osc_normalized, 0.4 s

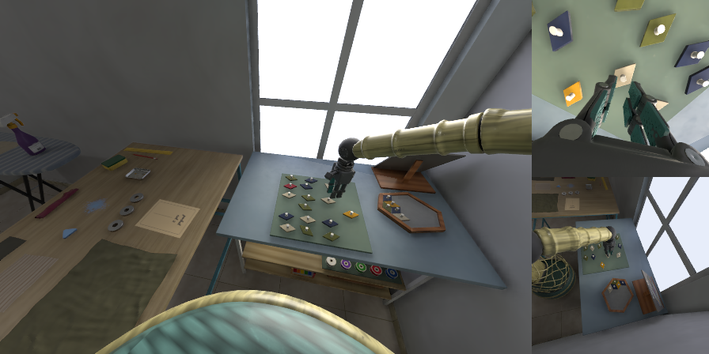R 771 8 71, 0 0 -100, 83 56 0, 23. Camera 125 38 670, 67 33 -67, 45 -89 0

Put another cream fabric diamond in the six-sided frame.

[-0.007, 0.021, -0.030, 0.000, 0.000, 0.000, 0.59]
